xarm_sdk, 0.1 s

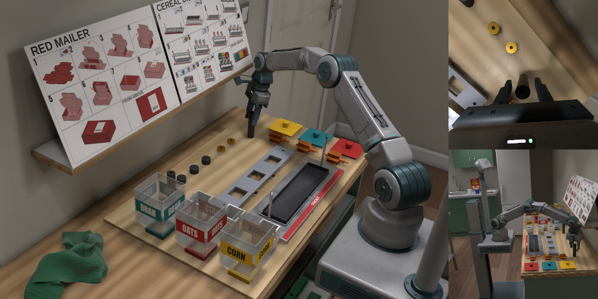R 682 -283 91, 11 15 -98, 80 -60 0, 48. Base. Camera -115 1111 967, 46 -71 -54, -82 -57 4
arm.set_servo_cartesian([681.5, -283.1, 90.9, -180.0, -10.5, 53.1])
arm.set_gripper_position(375)
base.move(0.0, 0.0, 0.0)

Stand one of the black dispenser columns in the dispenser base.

arm.set_servo_cartesian([681.6, -283.1, 90.6, -180.0, -10.5, 53.1])
arm.set_gripper_position(1)
base.move(-0.2, 0.0, 0.0)
